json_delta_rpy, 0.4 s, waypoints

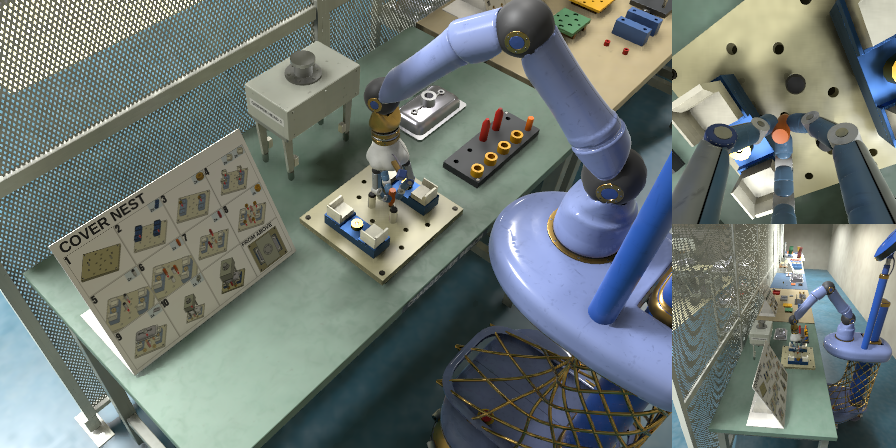R 447 160 58, -18 1 -98, 85 51 -15, 10, tips 0 -16 148, 13 4 146, -8 4 144. Base. Camera -167 977 1146, 45 -47 -76, -72 -70 0

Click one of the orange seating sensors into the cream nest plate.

{"arm": {"position": {"x": 2.0, "y": -0.3, "z": -1.4}, "rotation": {"roll": 0.2, "pitch": 1.9, "yaw": 0.0}, "grip": 0.00, "thumb": {"thumb_x": 0.0, "thumb_y": 16.0, "thumb_z": -8.0}, "index": {"index_x": -20.1, "index_y": -9.9, "index_z": -12.1}, "middle": {"middle_x": 17.0, "middle_y": -11.0, "middle_z": -12.0}}, "base": {"forward": 0.1, "left": 0.0, "turn_left": 0.0}}
